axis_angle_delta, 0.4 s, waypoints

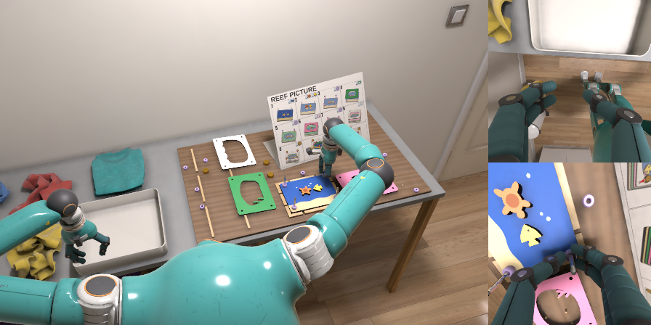R 521 -525 59, 7 0 -100, 96 -26 6, 6, tips 0 -13 145, 12 9 147, -12 11 146. L 306 308 185, 0 0 -100, 0 -100 0, 38, tips 0 28 145, 12 -27 147, -12 -27 147. Base. Camera -429 10 1174, 69 -16 -71, -26 -96 -4

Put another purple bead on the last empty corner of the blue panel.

right position: -0.1 0.0 -1.4; rotation: -0.60 -0.77 0.20 0.1; gripper: 0.0; thumb: 0.0 0.9 -0.4; index: 0.0 -1.0 -0.4; middle: 0.0 -0.7 -0.2
left position: 0.0 0.0 0.0; thumb: 0.0 0.0 0.0; index: 0.0 0.0 -0.1; middle: 0.0 0.0 -0.1
base: 0.0 0.0 0.0
